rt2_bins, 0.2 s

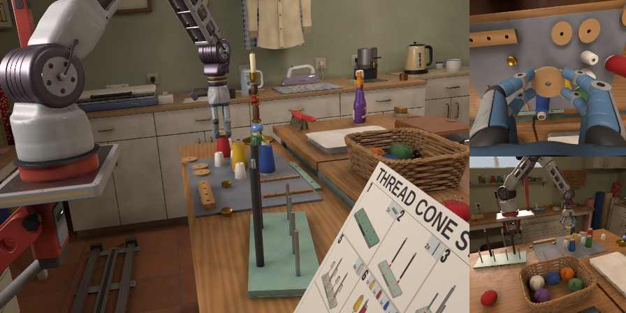R 610 421 158, 0 0 -100, 4 100 0, 41, tips 18 -27 146, 18 30 146, -18 30 146, -18 -29 146. Base. Camera 486 -947 458, 11 96 -27, 99 -14 -8

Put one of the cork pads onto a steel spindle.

0 130 115 161 128 128 128 202 128 128 128 128 128 128 128 128 128 128 128 128 128 128 128
